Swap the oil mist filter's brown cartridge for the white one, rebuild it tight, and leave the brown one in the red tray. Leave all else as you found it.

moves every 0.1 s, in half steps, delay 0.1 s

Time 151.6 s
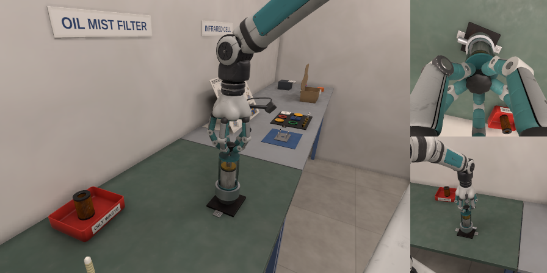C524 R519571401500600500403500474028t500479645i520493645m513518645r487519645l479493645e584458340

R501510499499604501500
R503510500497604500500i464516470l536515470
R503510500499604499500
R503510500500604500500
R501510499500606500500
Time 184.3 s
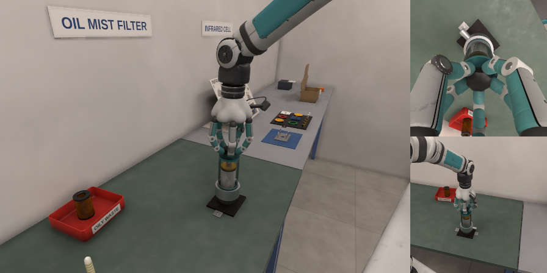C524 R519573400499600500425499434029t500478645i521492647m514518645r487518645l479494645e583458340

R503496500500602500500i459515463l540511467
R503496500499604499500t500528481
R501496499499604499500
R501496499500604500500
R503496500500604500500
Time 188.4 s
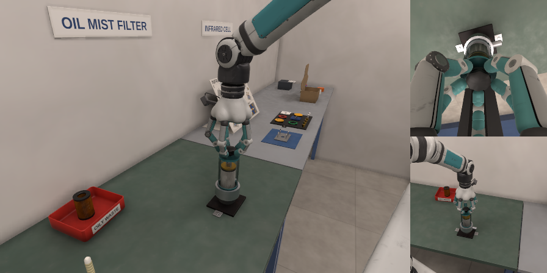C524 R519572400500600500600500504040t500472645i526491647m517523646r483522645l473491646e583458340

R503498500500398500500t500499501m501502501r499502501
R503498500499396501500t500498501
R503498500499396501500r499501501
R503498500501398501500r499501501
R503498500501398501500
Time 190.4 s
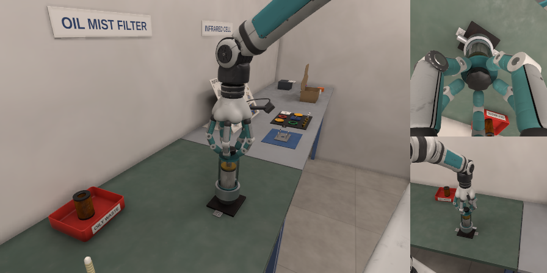C524 R519572400500600500434500425045t500470646i529491647m518524647r482525647l471490647e583458340

R501498499500398503500
R501498499500398503500
R503498500500396500500
R504498501500396500500
R503498500500398500500
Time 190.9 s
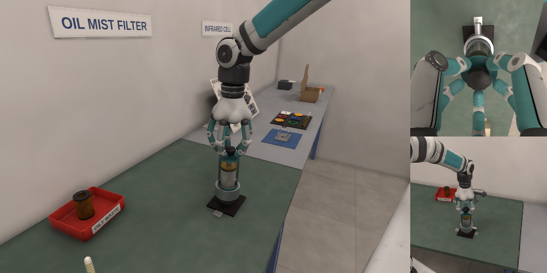C524 R519572400500600500527500404045t500470646i529491647m518524647r482525647l471490647e583458340

R503498500501424501500
R503498500501466501500
hold
hold
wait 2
R503500500
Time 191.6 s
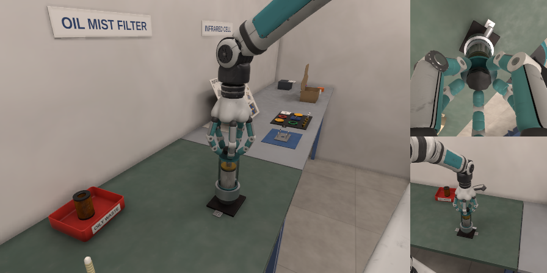C524 R519572400500600500558500418045t500470646i529491647m518524647r482525647l471490647e583458340

hold
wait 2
Rt500503500i496501500m498497500r502497500l504501500
R504498498500502500500t500507500i493502500m497496500r503496500l505502500
R504498498500506500500t500504500i495501500m497496500r503496500l505502500
R503498500500514500500t500504500i495502500m497496500r503496500l505502500
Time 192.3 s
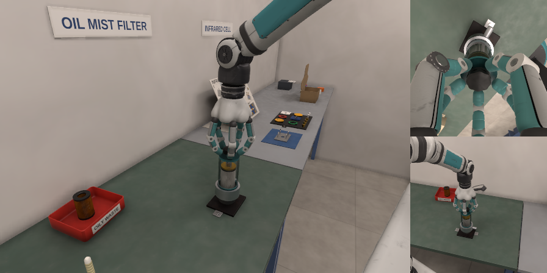C524 R519573400500600500557500418038t500474646i525492647m516522647r484522647l475492647e583458340

R503498500500548500500t500499500i495502500m497496500r503496500l505502500
R503498500500582500500t500505498i492503497m495494497r505494497l508502497
R503498500500596500500t500518490i476508484m485480485r515479485l525507484
R503498500500600500500t500529482i463513469m477469470r523468470l539512469
R503498500500600500500t500531479i460514464m475466465r525466465l542512464
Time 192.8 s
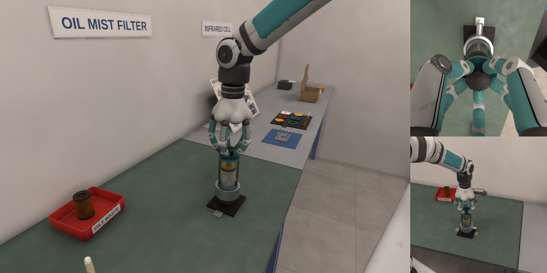C524 R519573400500600500497500400030t500477645i521492646m514518646r487519646l478494646e583458340

R503496500500600500500t500529480i460514466m475467466r524466466
R503496500499600501500
R503496500499600501500l541510466
R503496500500600500500
R503496500500600500500
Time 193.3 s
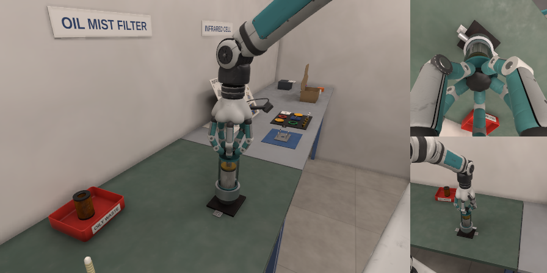C524 R519573400500600500416500445029t500478645i521492646m514517645r488519645l478495646e583458340

R503496500499600501500
R503496500499600501500
R503496500500600500500i462516466m474468466r522465466l541508465
R503494500500600500500
R503494500500602500500
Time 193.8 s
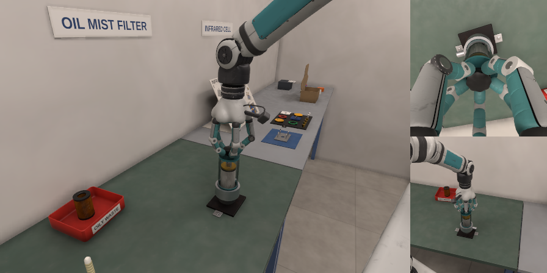C524 R519573400500600500407500537029t500478645i521492646m514517645r488519645l478495646e583458340

R503496500500602500500
R503494500501600501500
R503494500501600501500t500528481m473469466r521464466l541508466
R503494500500600500500
R503494500500594500500i462518466m471469466r520463467l541506466
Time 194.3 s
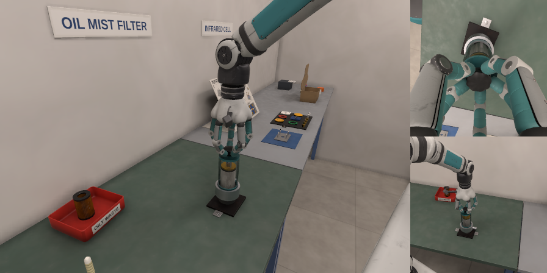C524 R519573400500600500476500597029t500478645i521491646m515517645r489520645l478496646e583458340

R503494500501558501500
R504494498501520501500
hold
R503494500500502500500
hold
R503494500500504500500
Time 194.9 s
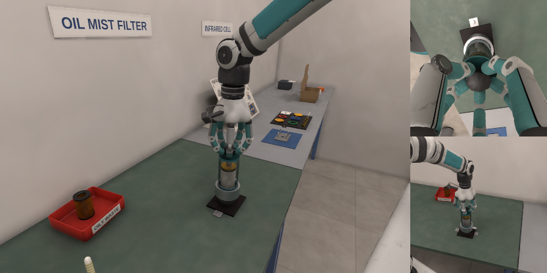C524 R519573400500600500512500599029t500478645i521492646m514517645r488519645l478495646e583458340

R503494500500526500500i463519466m471470466r520463466l542505466
R504494498500550500500
R504494498500560500500
R504494498500558500500
R504494498500538500500
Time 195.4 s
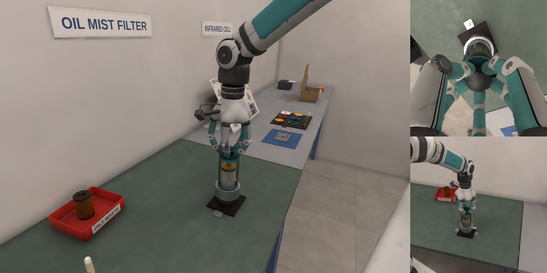C524 R519573400500600499546501589029t500478645i521492646m514517645r488519645l478495646e583458340

hold
hold
Rt500522487i469513477m476475477r516470477l534504477
R504494498500500500500t500508496i489506494m491491494r506488494l513502494
Rt500499500i500501500m499500500r500500501l501500500
R504494498500498500500i500501500m500501500r499500500l500499500
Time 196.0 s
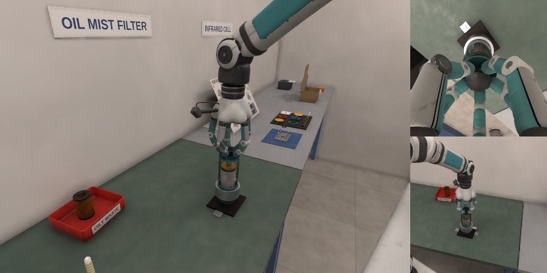C524 R519573400500600500555501584031t500477645i522491646m516518646r488521646l477495646e583458340

Ri500501499r499500499l500499499
R503496500500498500500t500500499i500501499m499500499l500499499
R503494500t500498499i501500499m500501499r498501499l498499499
R503488500t500492500i507498499m503506499r495505500l492497500
R504464498503502503500t500487501i513497499m506511499r492509500l489495500
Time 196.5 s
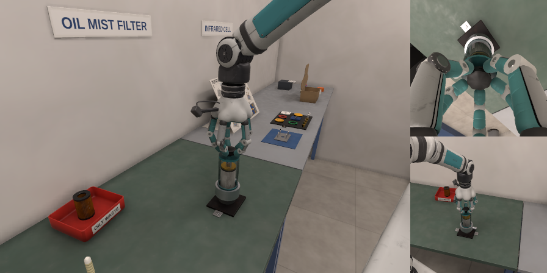C524 R519571399500600500553501585038t500473645i525491646m517521646r485523646l474493646e584458340

R507440498506506505500t500486502i514496501m507512501r491510501l488495501
R516422488512504514500t500487501i512497501m507511501r492510501l488495501
R526416478519502520500t500489501i511497501m507510501r493509501l489495501
R535416470524500524500t500489500i511497500m507509500r493509500l489496500
R537422468524500524500t500491500i510497500m506508500r493508500l490496500
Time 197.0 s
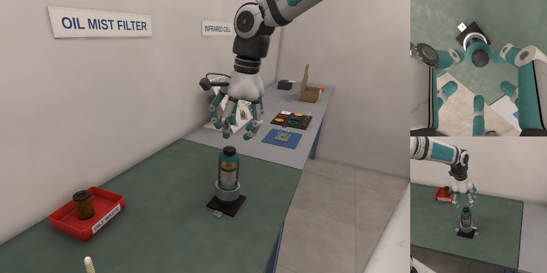C524 R523551396485598514556497583077t500452647i544486647m527537647r474537647l457486647e602453322

R533430473518500519500
R524444479512500514500m502503500
R512468489506500508500r499502500
R504490498l499500500
hold
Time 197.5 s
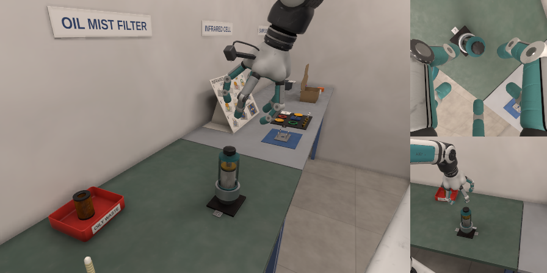C524 R528539391474593524556495583090t500447646i550484646m531542646r469543647l450484647e616453309

hold
hold
hold
hold
hold
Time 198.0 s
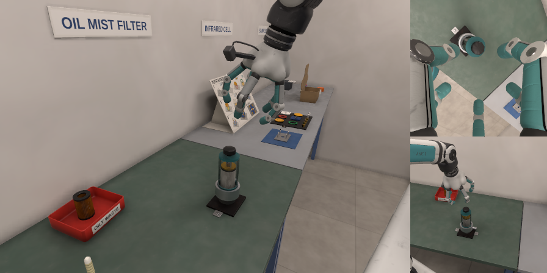C524 R528539391474594524556495583090t500447646i550484646m531542646r469543647l450484647e616453310

hold
hold
hold
hold
hold
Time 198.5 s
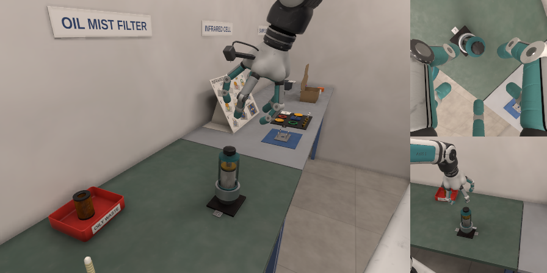C524 R528539391474594524556495583090t500447646i550484646m531542646r469543647l450484647e616453310

done
